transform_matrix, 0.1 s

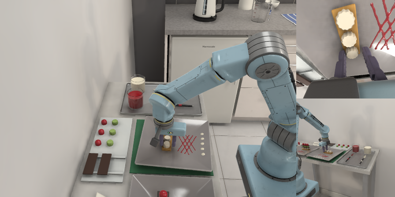R 503 23 38, 0 0 -100, -100 9 0, 33. Camera 507 718 728, 6 -81 -58, -100 -6 -2
matrix: -0.088 -0.996 0.001 0.503 -0.996 0.088 -0.004 0.023 0.004 -0.002 -1.000 0.038; gripper: 0.033

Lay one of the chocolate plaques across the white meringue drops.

matrix: -0.083 -0.997 0.003 0.516 -0.997 0.083 -0.004 0.026 0.004 -0.003 -1.000 0.059; gripper: 0.040
